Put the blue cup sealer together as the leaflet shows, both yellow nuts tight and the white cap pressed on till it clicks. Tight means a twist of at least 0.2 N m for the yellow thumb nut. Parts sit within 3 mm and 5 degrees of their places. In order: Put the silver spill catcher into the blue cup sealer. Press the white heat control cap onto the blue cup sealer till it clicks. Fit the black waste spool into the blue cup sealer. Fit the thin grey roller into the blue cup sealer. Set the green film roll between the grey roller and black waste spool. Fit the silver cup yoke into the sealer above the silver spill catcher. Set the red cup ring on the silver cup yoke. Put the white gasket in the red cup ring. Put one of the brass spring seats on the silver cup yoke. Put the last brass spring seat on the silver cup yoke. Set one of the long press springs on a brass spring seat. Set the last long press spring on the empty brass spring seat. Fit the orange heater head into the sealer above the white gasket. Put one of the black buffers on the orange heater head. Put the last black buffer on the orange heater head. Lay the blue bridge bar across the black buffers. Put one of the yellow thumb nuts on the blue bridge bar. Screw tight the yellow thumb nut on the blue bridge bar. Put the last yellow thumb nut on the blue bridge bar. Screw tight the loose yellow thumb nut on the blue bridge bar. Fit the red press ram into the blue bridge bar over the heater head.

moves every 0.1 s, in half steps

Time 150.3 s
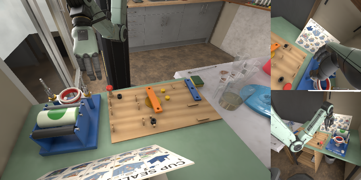C544 R463574355499600499521500402046t519524649i531589650m508589650r486548579e474568448

R548534508500464500500
R548532508500466498500
R550532508500466498500
R552534508500464498500
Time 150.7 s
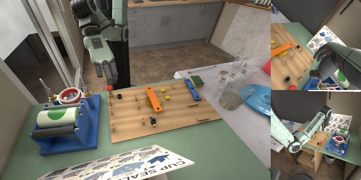C544 R475582356500600500547500412046t519524649i531589650m508589650r486548579e476569451

R552534508500464498500
R552534508500464500500
R552534508500464500500
R548532508500464498500
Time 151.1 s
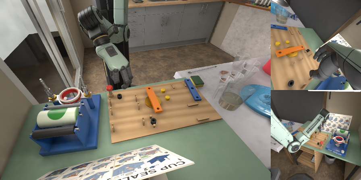C544 R486589358500600500570500428046t519524649i531589650m508589650r486548579e478570452

R544530508500466498500
R544528508500466500500
R546530508500464500500
R548532508500464498500
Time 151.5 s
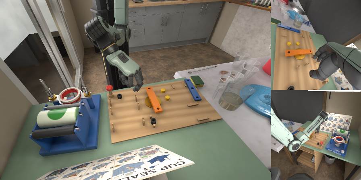C544 R496596360500600500587500450046t519524649i531589650m508589650r486548579e480570450

R548532508500464498500
R548532508500464500500
R548532508500466500500
R548532508500466500500
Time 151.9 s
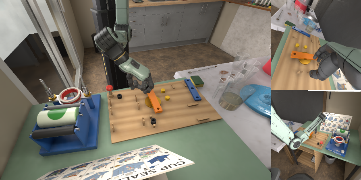C544 R507604362500600500597500476046t519524649i531589650m508589650r486548579e482569447

R548530508500464498500
R548530508500464498500
R548532508500464500500
R548532508500466500500
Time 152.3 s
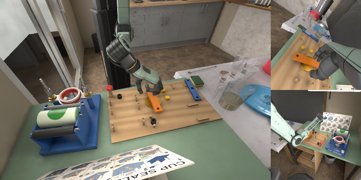C544 R518611363500600500600500504046t519524649i531589650m508589650r486548579e485567443

R546530508500468498500
R536522505500474498500
R524514505500482500500
R512508502
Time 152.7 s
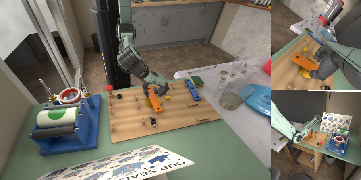C544 R525616365500600500598500522046t519524649i531589650m508589650r486548579e488565439

hold
hold
hold
hold
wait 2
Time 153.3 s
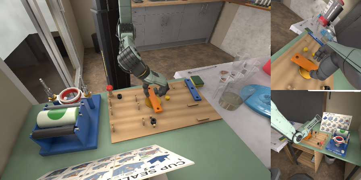C544 R525616365500600500598500521046t519524649i531589650m508589650r486548579e488565438

R500514502
R502530504500498500500
R502532504
R500528500t500503500i500499500m500498500
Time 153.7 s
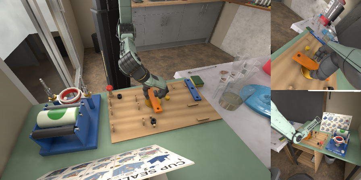C544 R525621365500600500598500522046t519524649i531589650m508589650r486548579e488565439

R500524500t500506500i500496500m500495500
R500518500
R500510500t500505500i500496500m500495500
Rt500504500i500496500m500495500
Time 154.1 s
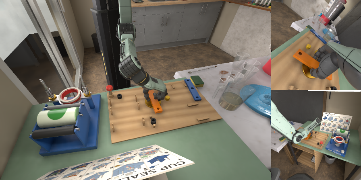C544 R525625365500600500598500522035t519529649i531584650m508583650r486548579e488565439

Rt500499500i500496500m500495500
Ri500496500m500500499
Rt500506499i500499500m500497499
Rt502520495i499494498m500492497r500501498
Rt503530491i498488496m499486495r500500496
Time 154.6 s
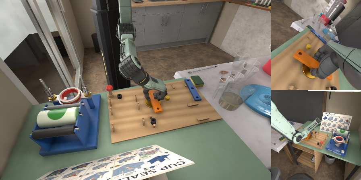C544 R525625365500600500598500522032t519531649i531582650m508581650r486548579e488565439

Rt503531490i498485496m499485494
Rm499484494r500500497
Rr500500497
R500494500r500500497
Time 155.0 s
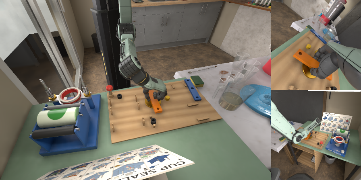C544 R525625365500600500598500522030t519532648i530581650m508581649r486549574e488565439

R500474500r500501497
R498448500r500501497
R486430497500506500500
R470422493500512500500r500501497
